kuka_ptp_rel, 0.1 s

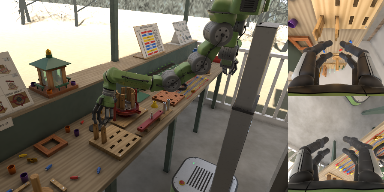R joints 85 -19 62 67 123 144 -6, 112 -583 202, 0 0 -100, 72 69 0, 35, tips 18 -26 147, 18 26 147, -18 26 147, -18 -26 147. L joints 37 24 18 59 128 104 109, 487 612 170, -1 41 -91, -100 -1 1, 17, tips 18 17 146, 18 -17 147, -18 -17 146, -18 17 146. Torso joints 809. Base. Camera -179 1259 785, 48 -76 -44, -83 -55 5

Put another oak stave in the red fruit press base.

R: GRIP(35.8)
L: PTP_REL {A1 -0.10, A2 0.23, A3 -0.80, A4 -0.45, A5 0.54, A6 -1.27, A7 1.02}
L: GRIP(17.5)
